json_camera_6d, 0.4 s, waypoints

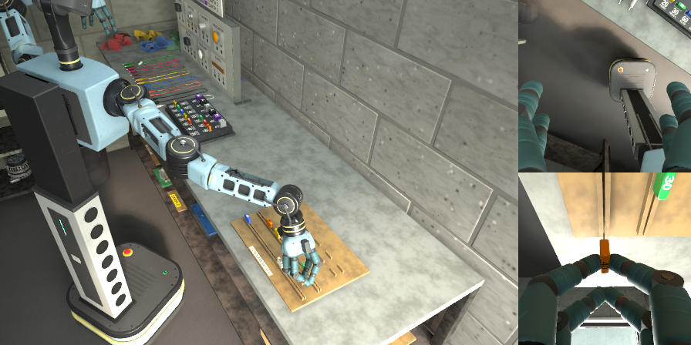R 120 278 1064, 21 94 25, 87 -30 38, 1, tips 19 -8 130, 19 9 130, -19 5 130, -19 -4 130. L -639 -581 1616, -1 78 63, 86 32 -39, 112, tips 19 66 131, 19 -66 131, -19 -66 131, -19 66 131. Base. Camera 1828, 1 -78 -63
{"right": {"position": [0.120, 0.278, 1.064], "rotation": [-0.436, -0.138, 0.889, 0.875, -0.298, 0.383], "gripper": 0.001, "thumb": [0.019, -0.008, 0.130], "index": [0.019, 0.009, 0.130], "middle": [-0.019, 0.005, 0.130], "ring": [-0.019, -0.004, 0.130]}, "left": {"position": [-0.639, -0.581, 1.616], "rotation": [0.505, -0.535, 0.677, 0.863, 0.325, -0.387], "gripper": 0.112, "thumb": [0.019, 0.066, 0.131], "index": [0.019, -0.066, 0.131], "middle": [-0.019, -0.066, 0.131], "ring": [-0.019, 0.066, 0.131]}, "base": [0.000, 0.000, 0.000]}

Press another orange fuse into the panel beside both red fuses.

{"right": {"position": [0.108, 0.235, 1.086], "rotation": [-0.436, -0.138, 0.889, 0.875, -0.298, 0.382], "gripper": 0.000, "thumb": [0.019, 0.020, 0.110], "index": [0.019, -0.033, 0.094], "middle": [-0.019, -0.034, 0.094], "ring": [-0.019, 0.035, 0.093]}, "left": {"position": [-0.640, -0.581, 1.617], "rotation": [0.505, -0.536, 0.677, 0.863, 0.324, -0.388], "gripper": 0.112, "thumb": [0.019, 0.066, 0.131], "index": [0.019, -0.066, 0.131], "middle": [-0.019, -0.066, 0.131], "ring": [-0.019, 0.066, 0.131]}, "base": [0.000, 0.000, 0.000]}
